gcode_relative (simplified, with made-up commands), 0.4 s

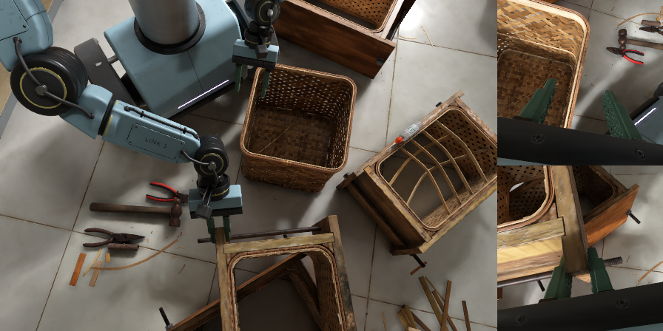R 569 -184 374, 62 -32 -72, -46 -89 0, 21. L 275 88 337, 44 -43 -79, -69 -73 1, 61. Camera 656 -173 1179, -23 16 -96, 54 84 1

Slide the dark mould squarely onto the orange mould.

T1 G91 G1 X0.0 Y0.0 Z0.0 A0.0 B0.0 C0.0 S0.4
T2 G91 G1 X-1.5 Y0.1 Z-2.5 A-0.2 B0.5 C-0.3 S60.8
